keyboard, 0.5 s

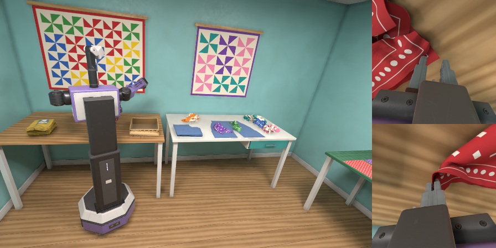R -694 784 1853, -11 99 13, -76 0 -65, 3. L -955 842 1804, 0 100 0, -83 0 55, 28. Base. Camera 881, 4 39 92, 100 -9 0

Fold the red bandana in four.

R> j1 z3 L> a1 f18 w1 k1 l2
